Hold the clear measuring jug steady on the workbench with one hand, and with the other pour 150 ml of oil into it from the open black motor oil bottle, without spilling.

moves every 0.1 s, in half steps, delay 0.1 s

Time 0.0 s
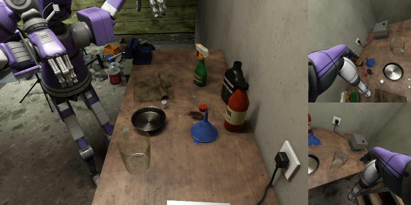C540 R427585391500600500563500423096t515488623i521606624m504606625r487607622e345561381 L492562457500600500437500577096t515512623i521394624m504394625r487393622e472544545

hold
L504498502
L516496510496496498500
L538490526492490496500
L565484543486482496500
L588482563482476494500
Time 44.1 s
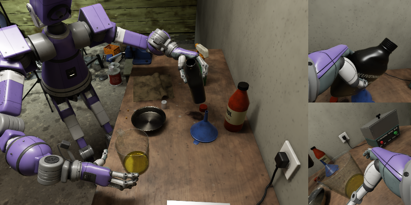C540 R463654354559545567575500434096t516468611i521625612m504625613r487626609e357633382 L534615421520567428403525497050t515488624i521423626m504423625r487423621e496627520

R466452463 L532496546478468505500
R472462471 L530498545478466505500
R481474479 L530498545478466505500
R489486486 L529498540480468503500
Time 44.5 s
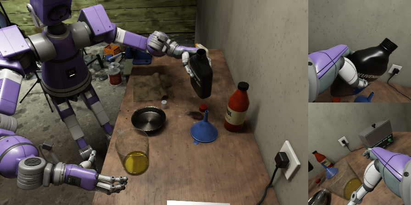C540 R456645347559545567575500434096t516468611i521625612m504625613r487626609e353629379 L542614431536556425407520470051t515488624i521423626m504423625r487423621e494630524

R495494494 L531498542480468503500e492512503
L529498540480468503500e494510499
L531498542480468503500
L531504539481468505500
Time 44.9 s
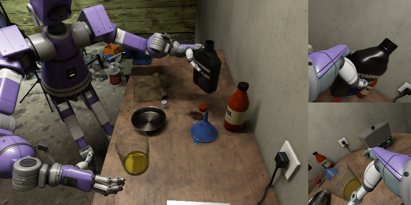C540 R455644346559545567575500434096t516468611i521625612m504625613r487626609e353627379 L548613440551546427416511447051t514488624i521423626m504423625r487423621e492633525

R500500500 L534514534482472504500
L540530525487478503500
L546550517491486502500e490516503
L552566507493490501500e488516504
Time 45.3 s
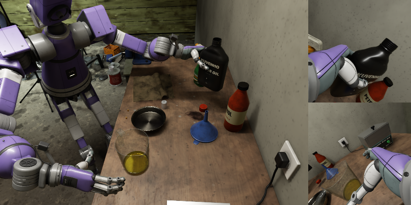C540 R455644346559545567575500434096t516468611i521625612m504625613r487626609e353627379 L557617446563539433427502432051t514488624i521423626m504423625r487423621e490637523

L554580501e486520501
L556590497e486522496
L553590496e488520491
L549584497e489516486
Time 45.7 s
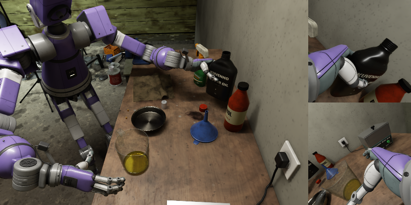C540 R455644346559545567575500434096t516468611i521625612m504625613r487626609e353627379 L568634447565538434429500430051t514488624i521423626m504423625r487423621e487641524

Re502506503 L538572496e490514485
L526556497
L513540497
L507524499
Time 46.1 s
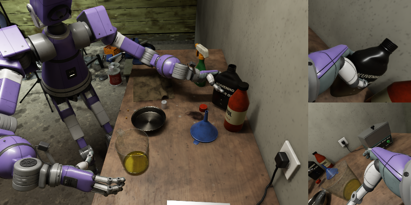C540 R455644346559545567575500434096t516468611i521625612m504625613r487626609e354628379 L576649446565538434429500430051t514488624i521423626m504423625r487423621e485644521

L503514500
L500508500
hold
hold
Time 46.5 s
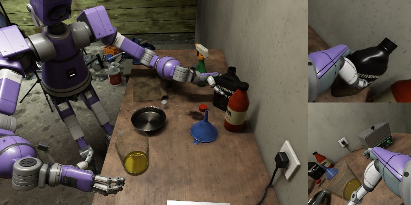C540 R455644346559545567575500434096t516468611i521625612m504625613r487626609e354628379 L576651446565537434429501430050t515488624i521423626m504423625r487423621e485645520

hold
Lt500475496i500514497m500508498r501502500
Lt500492499i500505499m500503499r500501500
Lt500501500i500499500m500499500r500499500
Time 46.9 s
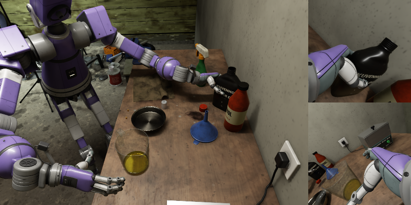C540 R455644346559545567575500434096t516468611i521625612m504625613r487626609e354628379 L576651446565537434429501430051t515489624i521423626m504423625r487423621e484645520

Lt500501500i500499500m500499500
Lt500501500i500498500m500498500r500498500
Lt499501500i500498500m500498500r500497500
Lt499504500i500493500m500494500r500494500
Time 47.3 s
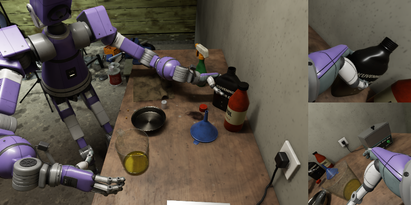C540 R455644346559545567575500434096t516468611i521625612m504625613r487626609e354628379 L576651446565538434429500430056t515491624i521420626m504420625r487421621e484645520

Lt500508500i500489500m500490500r500489500
Lt500511500i500486500m500486500r500485500
Li500489500m500488500r500488500
hold
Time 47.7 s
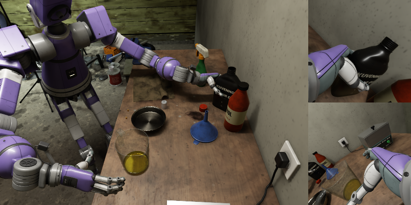C540 R455644346559545567575500434096t516468611i521625612m504625613r487626609e354628379 L576651446565538434429500430078t515501624i521407626m504408626r487407622e484645520

hold
hold
Lt500499500
hold
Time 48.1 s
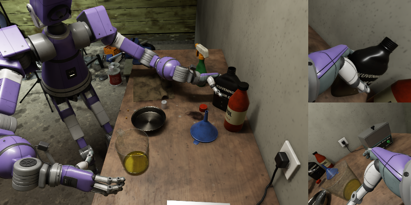C540 R455644346559545567575500434096t516468611i521625612m504625613r487626609e354628379 L576651446565538434429500430085t515504624i521403626m504403625r487403622e484645520

hold
hold
hold
L498500501
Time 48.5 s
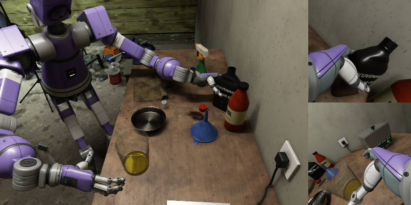C540 R455644346559545567575500434096t516468611i521625612m504625613r487626609e354628379 L576651446565538434429500430084t515502624i521403626m504403625r487403622e484645520

L494498505
L489494511
L481488518
L473482524
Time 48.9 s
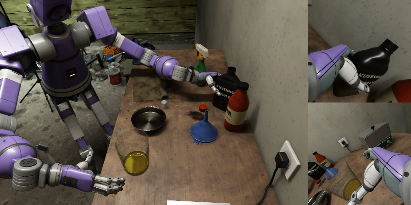C540 R455644346559545567575500434096t516468611i521625612m504625613r487626609e354628379 L575650447565538434429500430084t515502624i521403626m504403625r487403622e484646522

L466474532e497488548
L459466538
L455458540
L454456539
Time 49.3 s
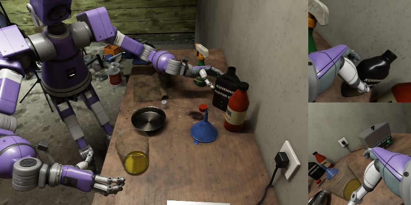C540 R455644346559545567575500434096t516468611i521625612m504625613r487626609e354628379 L567644454565538434429500430084t515502624i521403626m504403625r487403622e483644531

L460456537e498474550
L468462530
L476474521
L486484511
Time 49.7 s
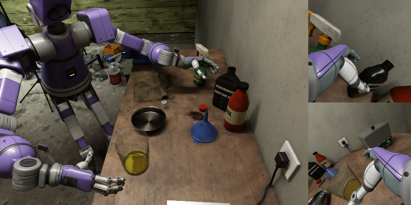C540 R455644346559545567575500434096t516468611i521625612m504625613r487626609e354628379 L559636461565538434429500430084t515502624i521403626m504403625r487403622e482639541

L494492505
hold
hold
hold
